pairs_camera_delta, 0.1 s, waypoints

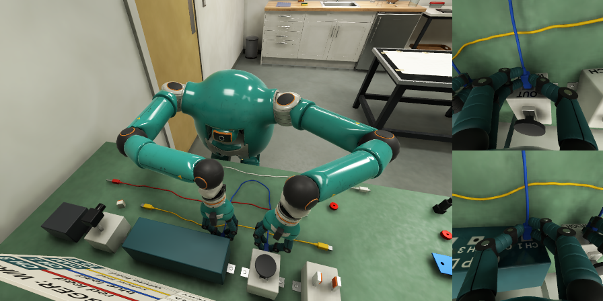R -11 248 609, 13 82 55, 98 -1 -21, 7, tips 0 -13 145, 12 9 146, -12 12 147. L 120 270 580, -17 77 61, 87 41 -28, 7, tips 0 9 143, 12 -15 145, -12 -14 147. Base. Camera 1499, -3 -73 -68

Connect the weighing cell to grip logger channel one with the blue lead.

R: position x=+0 y=+1 z=-1 rotation rx=-0.8 ry=+0.0 rz=+0.0 grip=-7 thumb thumb_x=+0 thumb_y=+15 thumb_z=-8 index index_x=+0 index_y=-11 index_z=-6 middle middle_x=+0 middle_y=-13 middle_z=-6 | L: position x=-1 y=+1 z=-1 rotation rx=-0.4 ry=-0.3 rz=+0.4 grip=-7 thumb thumb_x=+0 thumb_y=-7 thumb_z=-4 index index_x=+0 index_y=+5 index_z=-2 middle middle_x=+0 middle_y=+12 middle_z=-5 | base forward=-1 left=+0 turn_left=+0.0
